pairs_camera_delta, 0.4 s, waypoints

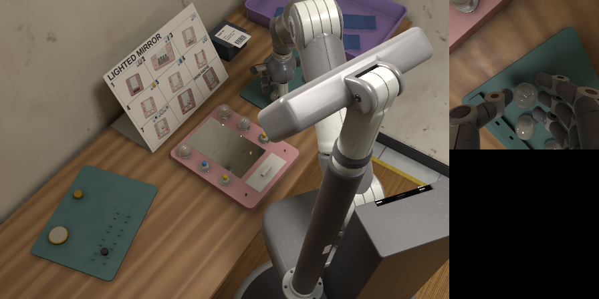R 177 -189 1628, 0 58 81, -23 -79 57, 37, tips 0 -29 175, 30 26 177, 0 31 178, -30 25 177. Base. Camera 1270, 0 -58 -81

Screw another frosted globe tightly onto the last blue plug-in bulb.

position x=-12 y=-33 z=-67 rotation rx=-0.2 ry=-5.4 rz=-7.7 grip=-15 thumb thumb_x=+0 thumb_y=+5 thumb_z=-1 index index_x=+0 index_y=+0 index_z=+0 middle middle_x=+0 middle_y=-8 middle_z=-2 ring ring_x=+0 ring_y=+0 ring_z=+0
